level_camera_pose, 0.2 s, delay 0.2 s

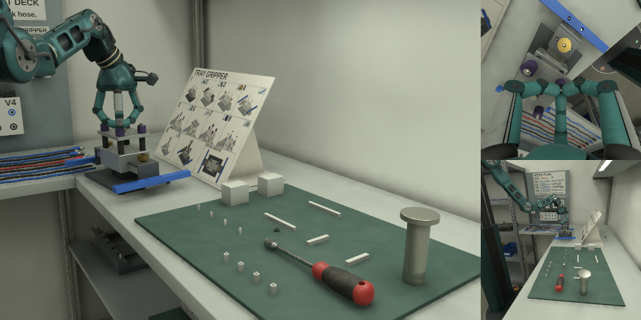R -288 215 1101, 0 100 -1, -70 -1 -71, 5, tips 0 -10 136, 10 6 136, -10 6 136. Base. Camera 361, 0 26 97, 100 0 0
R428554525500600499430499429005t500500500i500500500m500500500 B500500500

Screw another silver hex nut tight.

R428554526500600500401500513000t500501500i498498499m504498498
